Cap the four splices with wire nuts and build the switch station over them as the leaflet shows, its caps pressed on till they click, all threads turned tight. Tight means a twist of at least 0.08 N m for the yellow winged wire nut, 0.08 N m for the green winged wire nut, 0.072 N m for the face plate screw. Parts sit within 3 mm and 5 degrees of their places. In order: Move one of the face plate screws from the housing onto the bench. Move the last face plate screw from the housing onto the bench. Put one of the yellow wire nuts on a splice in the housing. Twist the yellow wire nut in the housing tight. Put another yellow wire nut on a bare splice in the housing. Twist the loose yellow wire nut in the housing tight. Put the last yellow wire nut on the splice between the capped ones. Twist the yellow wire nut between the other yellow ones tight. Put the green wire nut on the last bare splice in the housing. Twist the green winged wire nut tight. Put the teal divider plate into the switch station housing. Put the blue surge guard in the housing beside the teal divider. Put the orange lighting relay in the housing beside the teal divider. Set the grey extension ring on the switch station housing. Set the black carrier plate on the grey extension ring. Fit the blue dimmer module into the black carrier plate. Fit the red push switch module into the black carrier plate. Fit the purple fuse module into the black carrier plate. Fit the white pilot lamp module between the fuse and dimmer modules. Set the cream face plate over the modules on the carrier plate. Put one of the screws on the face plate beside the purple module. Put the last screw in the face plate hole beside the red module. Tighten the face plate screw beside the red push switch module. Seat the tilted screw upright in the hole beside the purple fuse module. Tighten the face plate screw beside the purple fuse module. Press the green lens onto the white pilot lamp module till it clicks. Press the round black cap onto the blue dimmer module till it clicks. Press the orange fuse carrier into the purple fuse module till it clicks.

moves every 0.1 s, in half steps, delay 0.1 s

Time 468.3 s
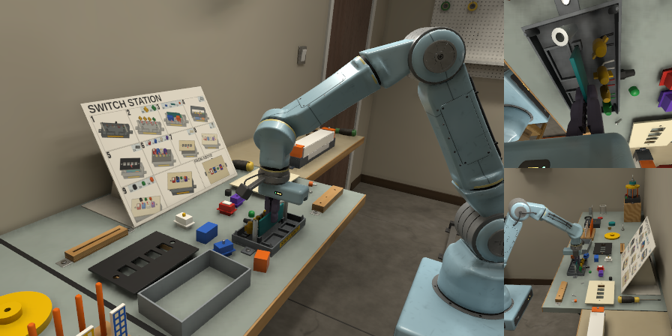C520 R516603439500600499415501553003e586508435

R498506500500500500500
hold
hold
hold
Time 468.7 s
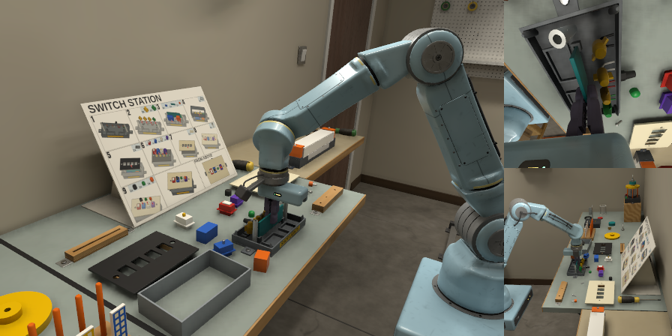C520 R516603439501600499415501553003e585509435

hold
hold
R498508500
R498516502500500500510
R500514502500500500507
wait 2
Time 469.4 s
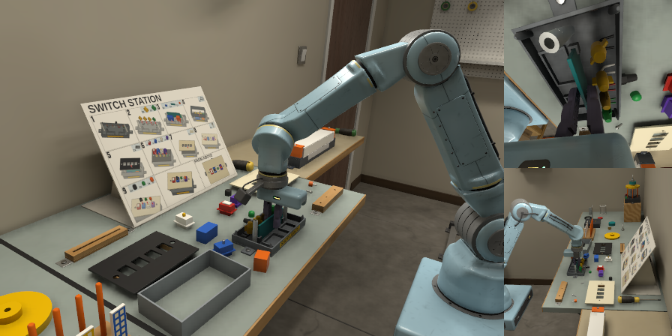C520 R516606439501600499415501553014e584509435

R500498500
R500488500
R498478500
R498468500
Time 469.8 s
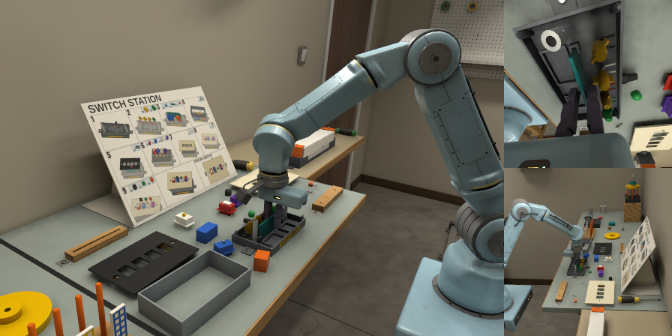C520 R516604439501600499415501553013e585509435

R494466499500498500500
R480470494500482500500
R463478488500462500511
R447488483500440500500
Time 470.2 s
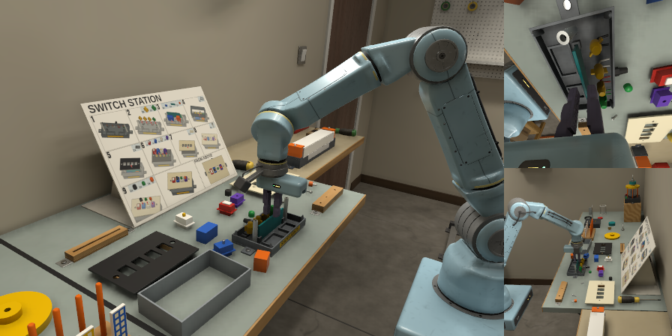C520 R513597438501600499410501544013e585509435

R438494478500424500527
R432500475500416500500
R434504475500414502520
R436506478500414502500
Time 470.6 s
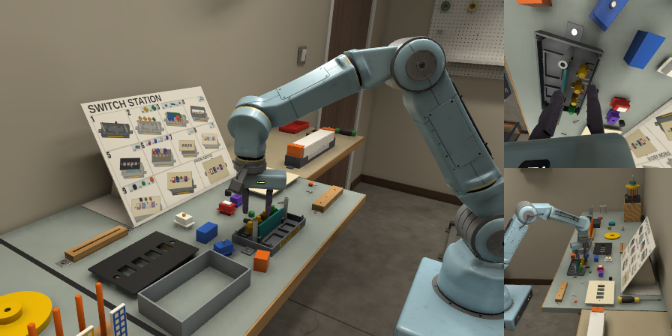C520 R499596434501600499401501489044e574516437

R436508478500414500504
R434512475500414500500
R434514475500418502500
R442520478500432502500
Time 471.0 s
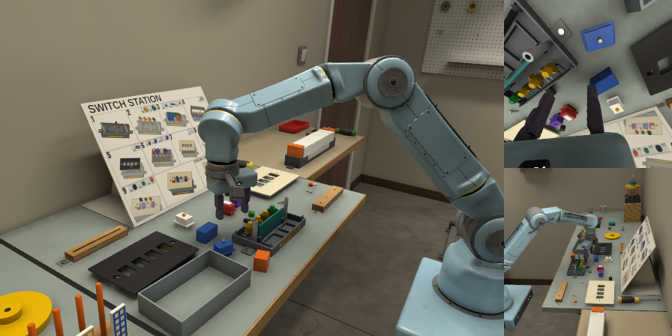C520 R486598429501600499427500432053e562527439

R455524484500452500500
R475516489500474500500
hold
hold
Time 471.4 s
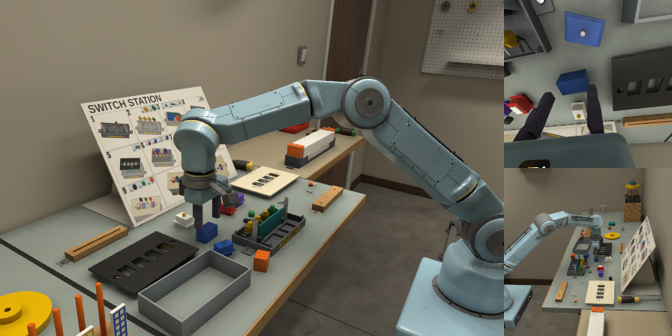C520 R477602425501600499451500413053e556534438

hold
hold
R502512500
R502524500500500502500
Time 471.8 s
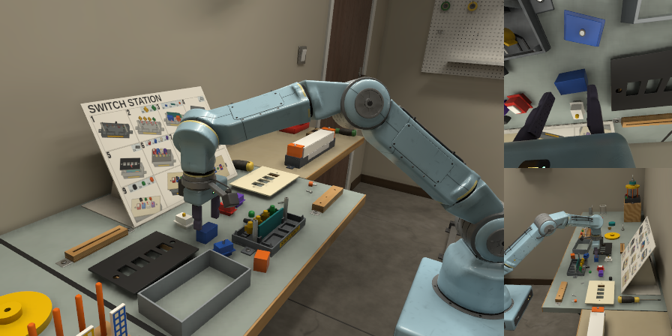C520 R478603425501600499451500413053e557534438

R502530500
R502528498502498502500
R500518498
R500506500500500500500
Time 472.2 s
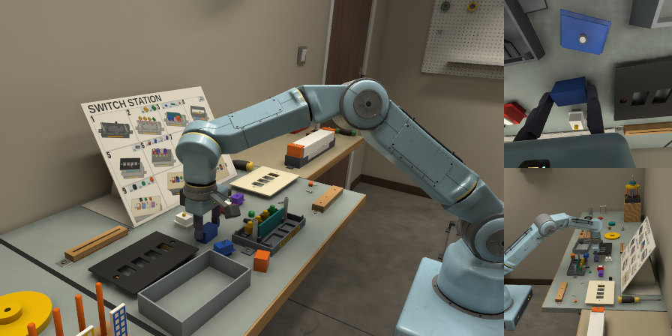C520 R478608425499600500452500412053e556534438

hold
R500500500500500500460
R500500498500500500460
R500500500500500500460
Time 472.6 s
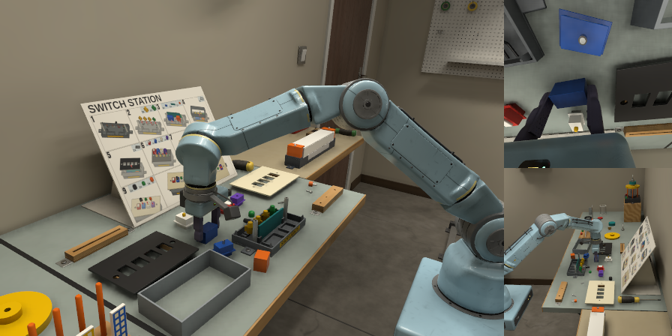C520 R478608425499600500451500413045e556534438

R500500500500500500460
R500500500500500500490
R500500500500500500490
R500498500500500500490
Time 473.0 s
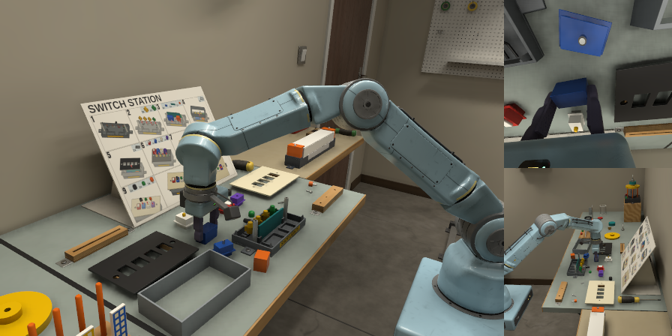C520 R478608425499600500451500413045e556534438

R500490500
R500478500
R502460500e510488505
R506440499
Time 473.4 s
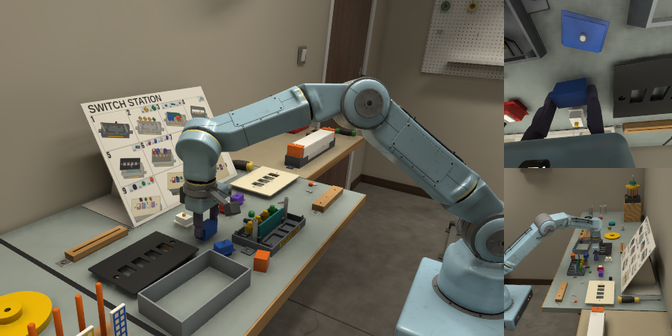C520 R478604425499600500451500413045e557533439

R518420500
R530410497500502500500
R551412497
R569426497500502500500
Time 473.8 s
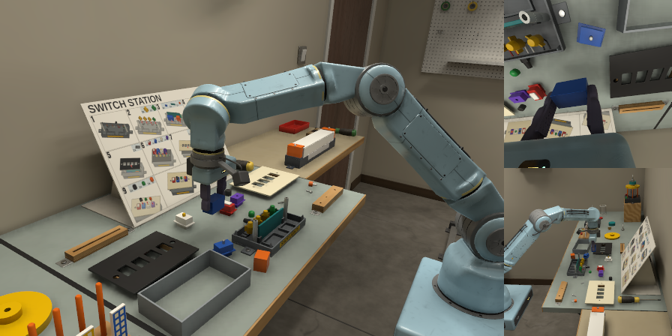C520 R485585425499600500451499413045e566523438

R587452495
R595482495500504498500
R591520493
R585550494500502500500
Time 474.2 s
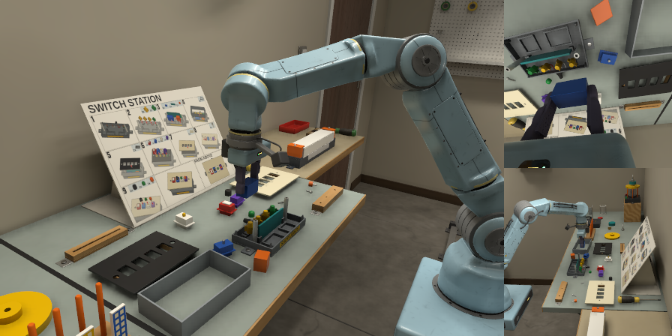C520 R504581424499600500449500414045e583510438

R567576497
R544586498
R524584500498502498500
R512566499
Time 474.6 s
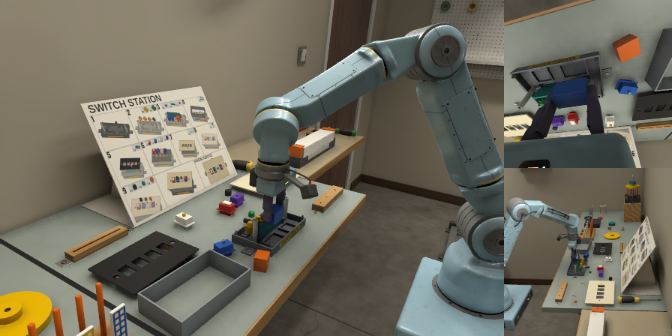C520 R515598423499600500448499414045e586508438

R504538500
hold
hold
hold
hold
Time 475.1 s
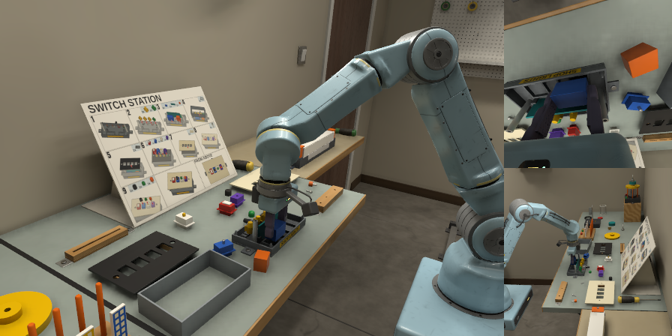C520 R515603423499600499448499415045e584509439

R498506502504500502500
R498512504
R498514502504500502500
R500510500
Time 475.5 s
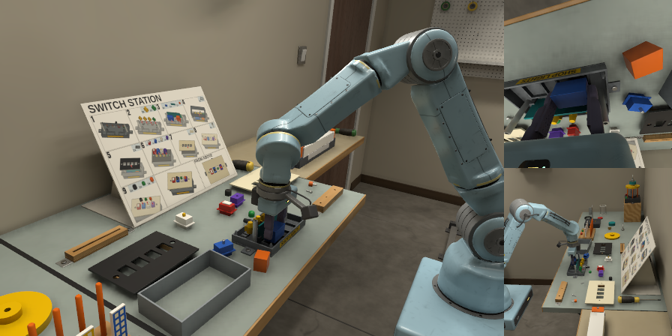C520 R515605424498600502448500415045e583510438

R500510498
R500512500
hold
R500502500
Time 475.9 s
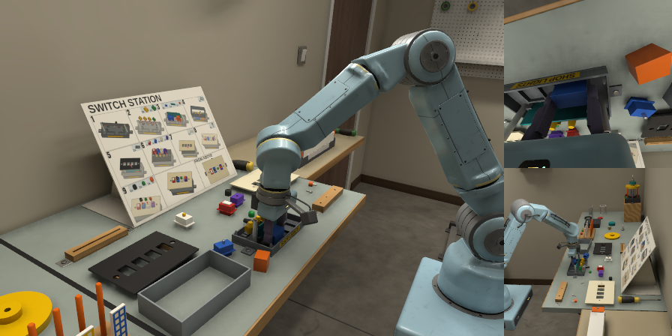C520 R515607424498600502448500415045e583510438

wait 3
R500500500500500500510
R500500500500500500507
hold
hold
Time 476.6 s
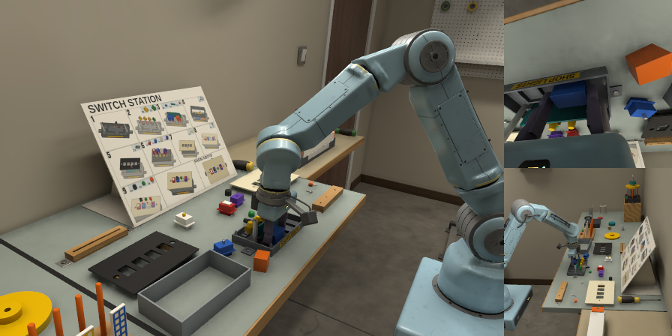C520 R515607424498600502448500415052e583510438

R500494500
R500484500
R500474500
R498466498
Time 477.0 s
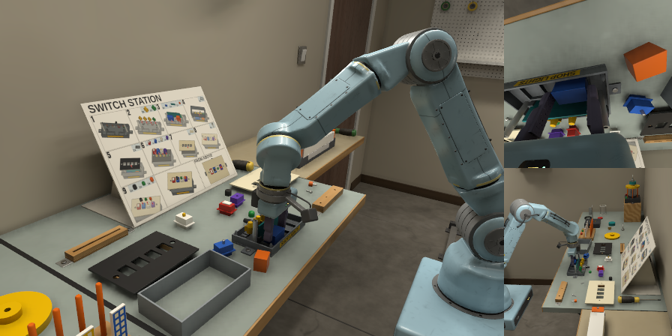C520 R515604424498600502448500415052e584509438

R495466485500496500485
R491470467498488500500
R486478440498478498500
R478492415498466496500e470520483
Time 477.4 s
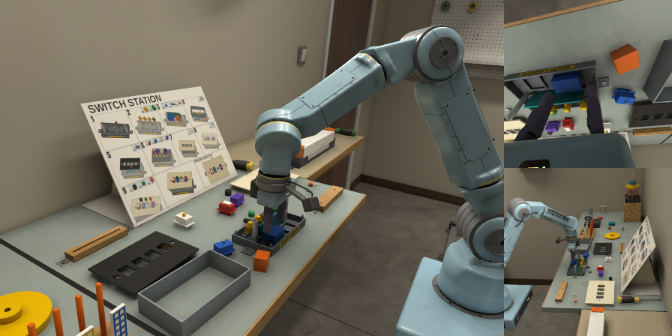C520 R513597417498600501455500411051e585509436

R477510411500462496500e460526482
R482524434500472498500
R490524457498484500500
R496514481498492500500
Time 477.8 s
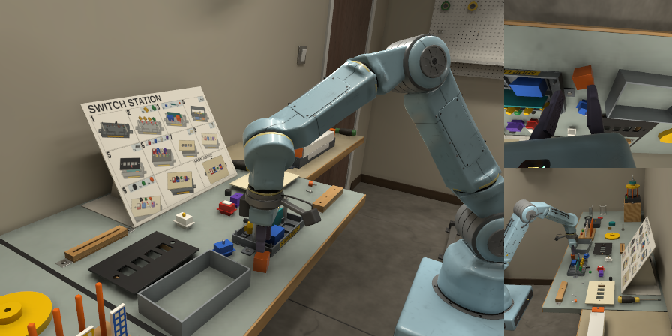C520 R509601402500600500475500403037e577514432

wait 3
R500500500
hold
hold
R500512500500502500500
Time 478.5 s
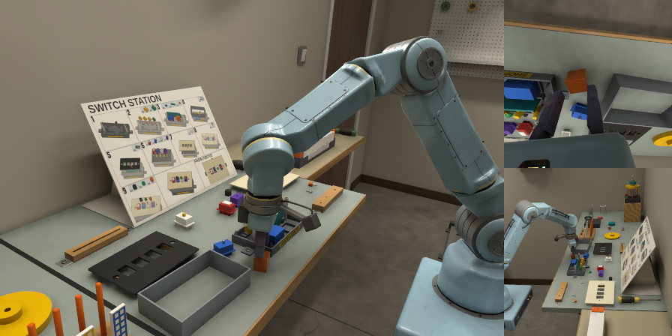C520 R509601401500600500476500403037e577514432

R502526500
R502532500500502500500
R502528500
R500518500500502500500
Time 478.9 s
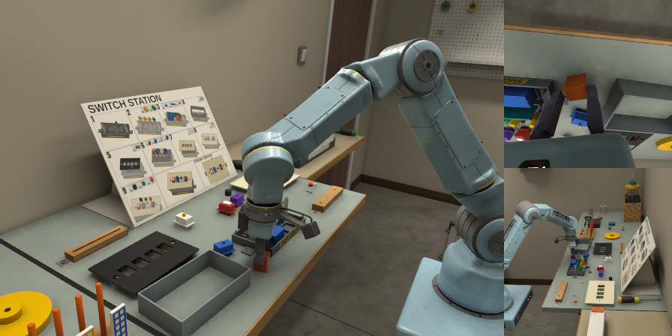C520 R510606401500600500475500403037e574516432

R500506500
hold
R502500500500500500463
hold
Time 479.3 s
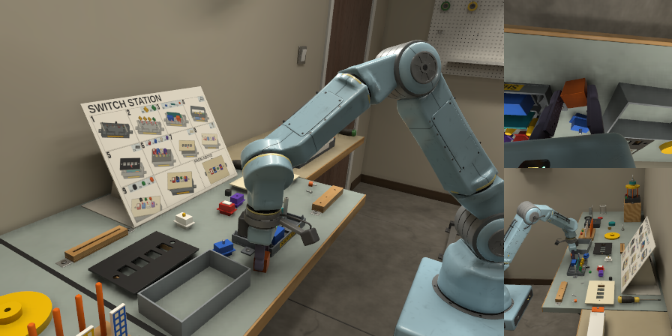C520 R510608401500600500474500403037e574516432

hold
hold
hold
hold
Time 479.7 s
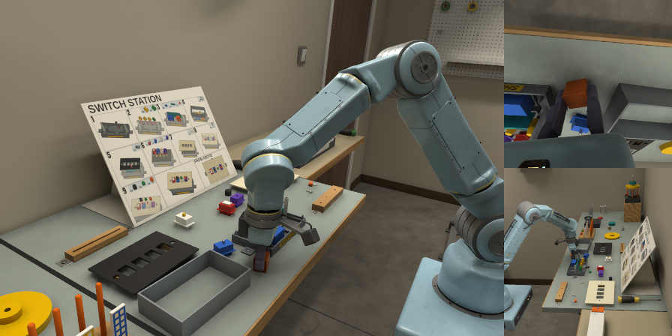C520 R510608401500600500474500403029e574516432

R500498500
R500490500
R500478502
R505464513500502502500
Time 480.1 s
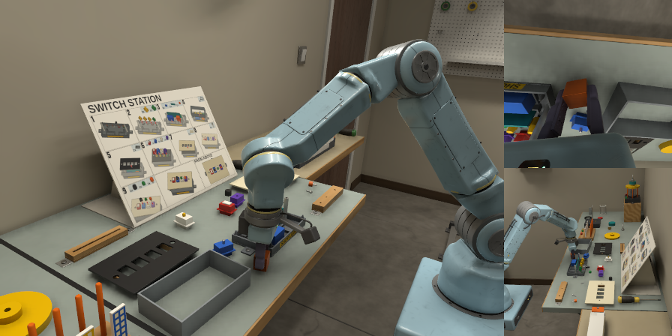C520 R510606402500600500474500403029e575515432

R511456527500506500500
R525456555500512500500
R534464580500518500500
R541476594498522500500
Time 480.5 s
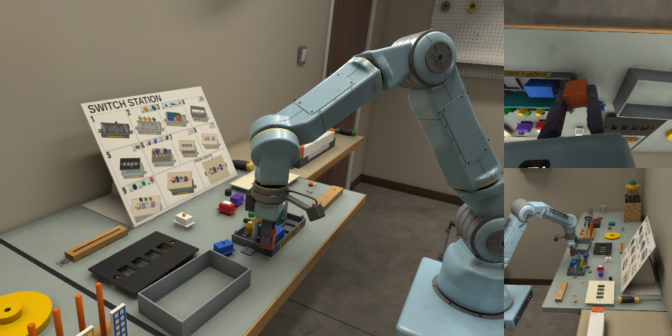C520 R514597413499600500466500406029e585509436

R541490598500522500500
R541506598500522498500
R539518590500522498500
R529532571500516500500
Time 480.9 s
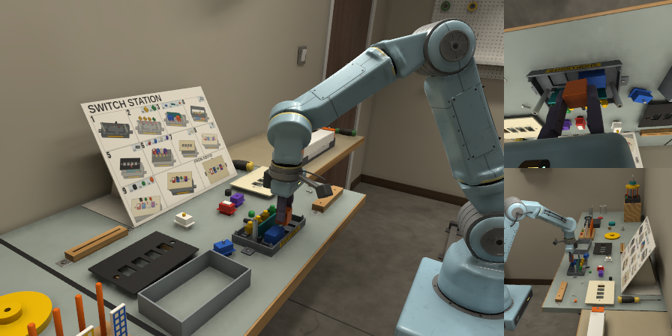C520 R523598433500600499451499413029e593505442

R520536546500508500500
R510526521500504500500
R503508506
hold
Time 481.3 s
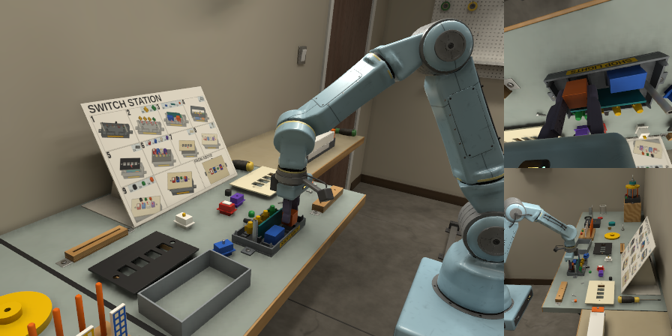C520 R526603440499600499447499415029e594505444

hold
hold
R498508500502500502500
R498514502
R498512502
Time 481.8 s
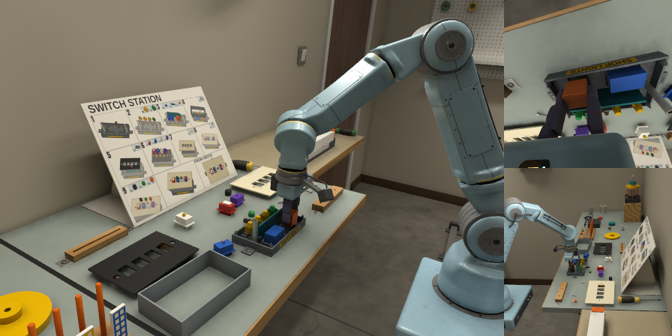C520 R525604440498600500447499415029e593505444

R500510500500498502500
R500510498
R500512500500500500500
hold
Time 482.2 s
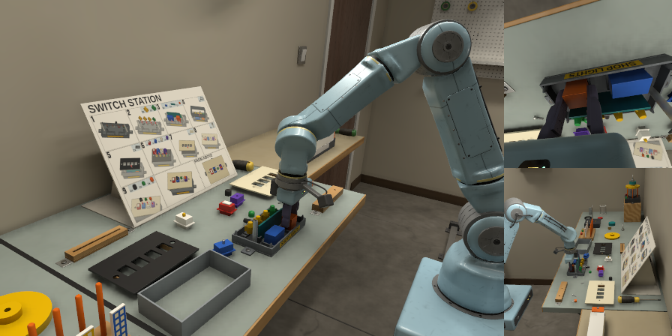C520 R525606440498600500448499415029e592506444

hold
hold
hold
hold
R500500500500500500510
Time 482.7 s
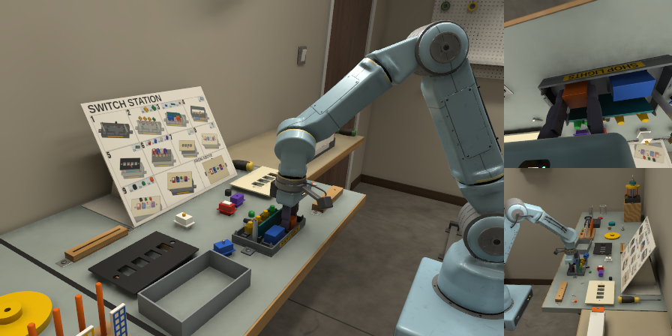C520 R525607440498600500448499415029e592506444

R500500500500500500506
hold
hold
R500496500
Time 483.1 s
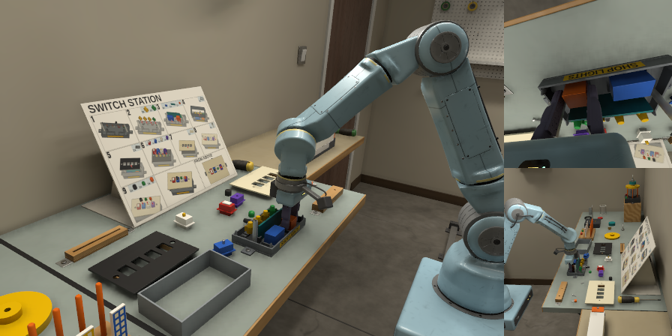C520 R525607440498600500448499415035e592506444

R500484498
R500472498
R500466498
R491468487500506500500
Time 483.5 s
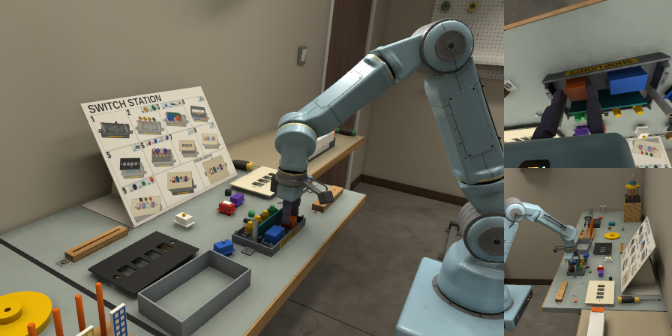C520 R525602439498600500448499415035e594505443

R481474466500518500500
R468480441500536500496
R456486419498558500500
R447492406498570500489
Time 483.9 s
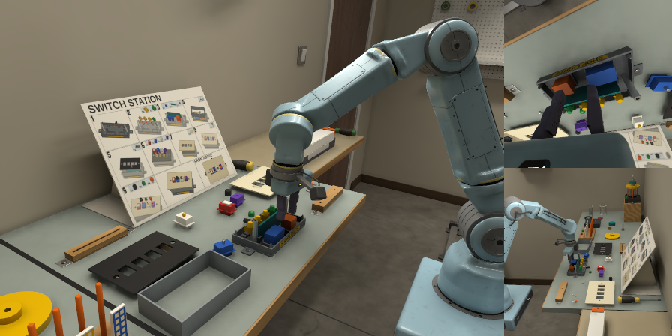C520 R519597428498600500427499432031e591506438

R445496404498574500500
R445496402500578500492
R447498402500578500500
R447500402498578500496
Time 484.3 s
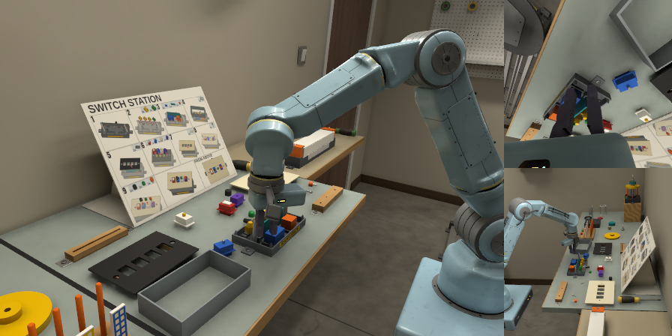C520 R507596406499600501402499482016e580512426

R447504404498578500500e451542445
R447506404498576500500
R447508404500574500500
R452512413500564500500
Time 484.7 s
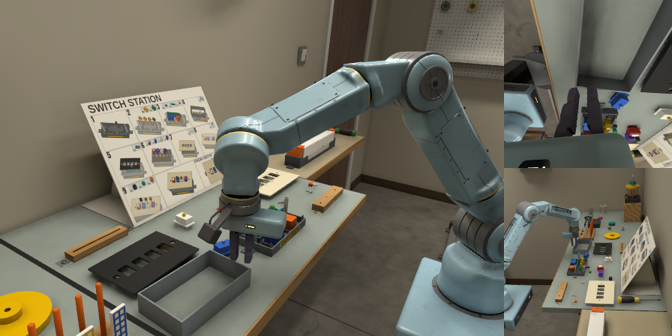C520 R496597385500600500408500539013e570522412

R463518432500544502500
R476514459500526502500
R490508483
R496502498
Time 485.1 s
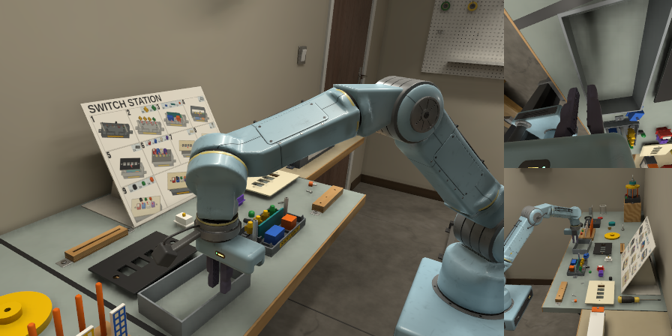C520 R491600375500600500419500559013e564529404

hold
hold
hold
hold
R502512500498500500500
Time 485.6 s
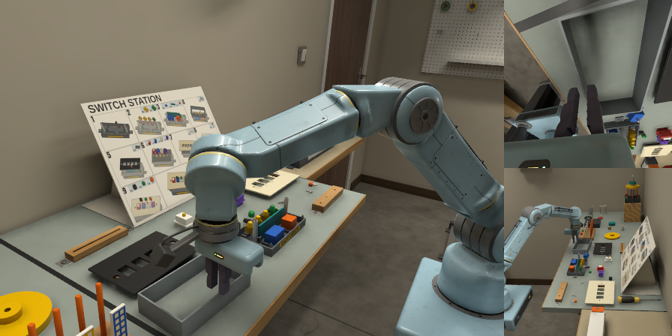C520 R490600375500600500419500558013e564529404

R504526498
R506532497
R507530495498500500500
R504518498
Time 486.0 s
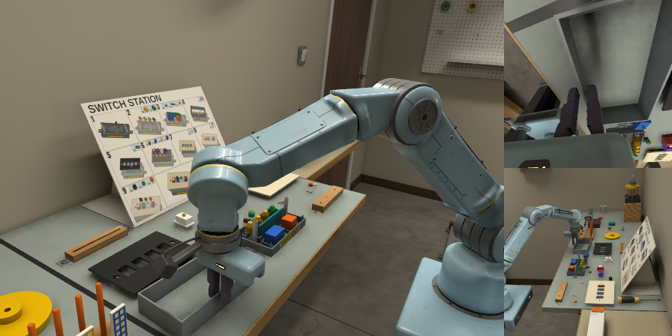C520 R492606374500600499419501559013e564530404

hold
hold
R500498498500500500487
hold
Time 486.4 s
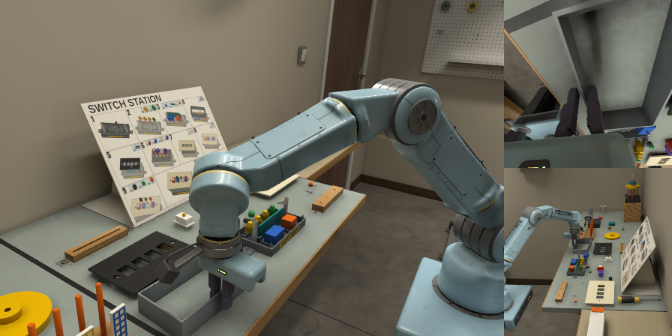C520 R492607374500600498419501559012e564530404

R500500500
hold
hold
hold
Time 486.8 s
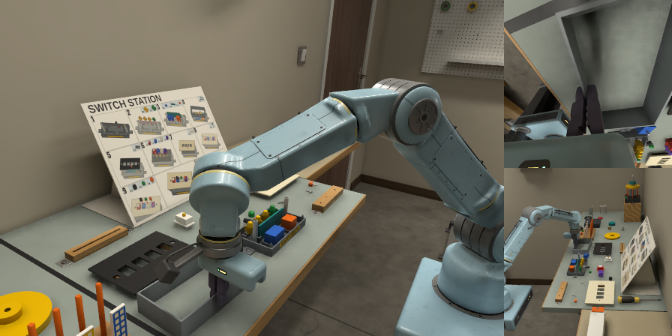C520 R492607374500600499419501559002e564530404

hold
R500492500
R500480500
R503462506
R508450517
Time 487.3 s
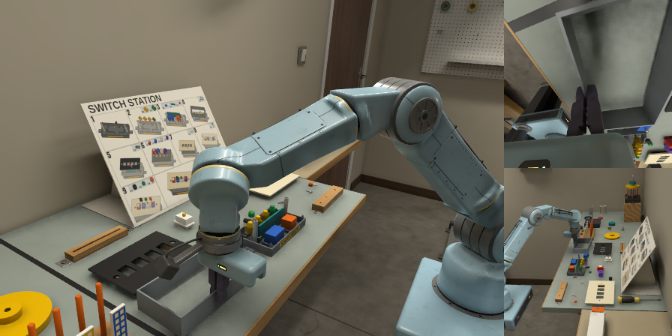C520 R492603375501600498419501559002e565529405

R522444538
R536446558500498500500
R545452571
R547464577502498500500
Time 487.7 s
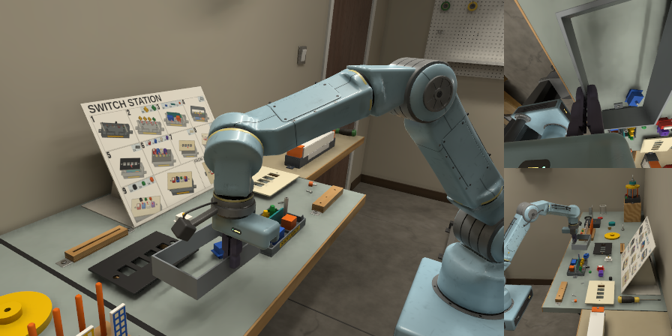C520 R499591386500600498418501558002e574518412

R548474579502496500500
R552478582500496500500
R550484581500496500500
R550488581
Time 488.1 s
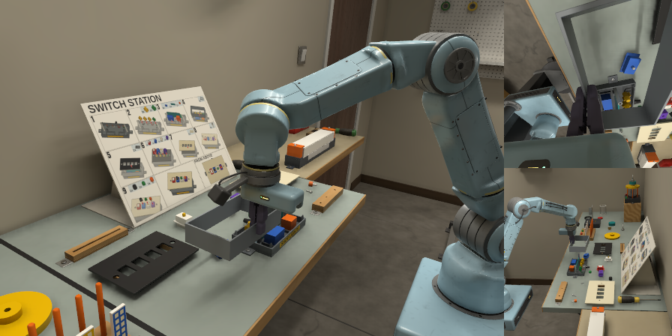C520 R510587404500600498417501555002e586509421

R550492583500498500500
R552496584500496500500
R550500581
R548504579502498500500
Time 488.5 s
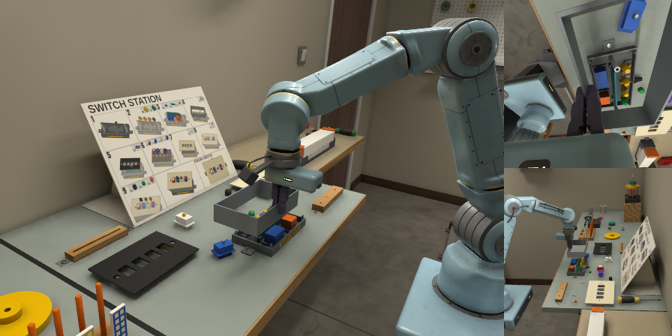C520 R520586422500600498415501553002e596503428

R542510566
R530514545500498498500
R514510523
hold
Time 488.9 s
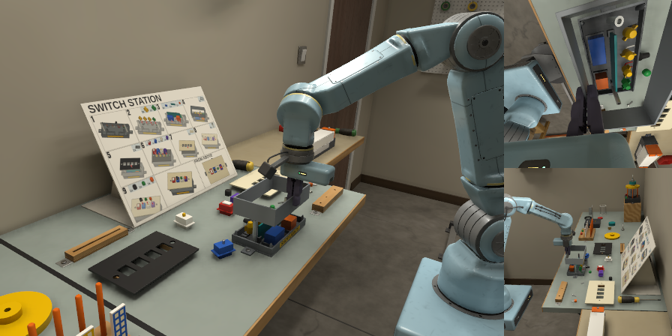C520 R527588432500600498415501552002e601501431

hold
hold
hold
R500514500502500502500
R498528502
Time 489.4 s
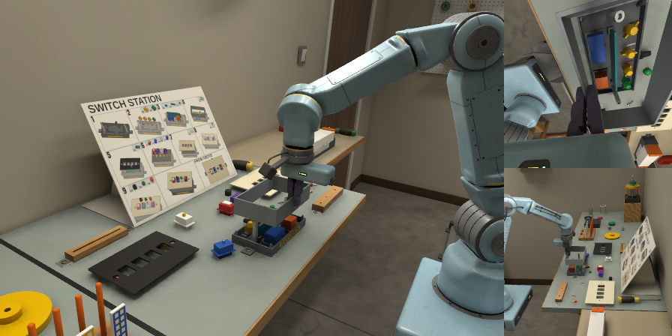C520 R527590432500600499415501552002e600501431

R498534502
R498532502502502502500
R498528500
R500520500
